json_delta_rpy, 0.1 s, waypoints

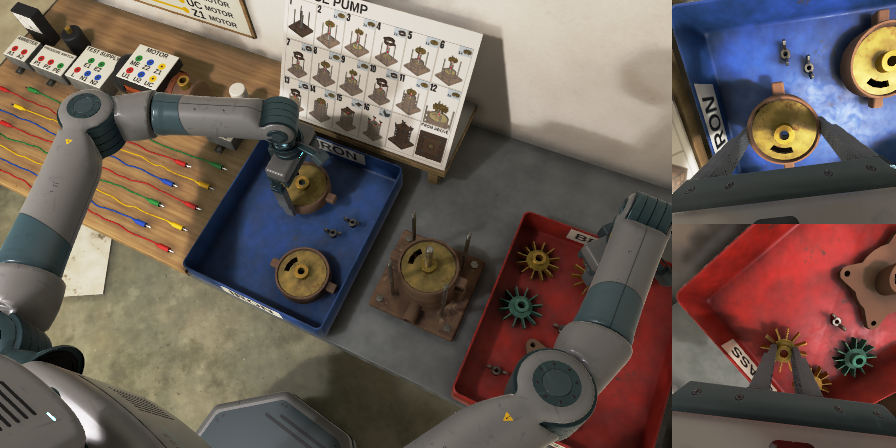R 799 -432 879, 0 -1 -100, -81 58 0, 27. L 652 192 877, 0 0 -100, -99 -16 0, 120. Base. Camera 272 -333 1980, 28 33 -90, 57 -81 -12

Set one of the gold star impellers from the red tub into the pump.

{"right": {"position": {"x": -5.0, "y": 7.6, "z": 46.9}, "rotation": {"roll": 0.3, "pitch": 0.0, "yaw": 0.0}, "grip": 0.00}, "left": {"position": {"x": -0.3, "y": 0.9, "z": 4.7}, "rotation": {"roll": 0.2, "pitch": -0.2, "yaw": -0.4}, "grip": 0.86}}
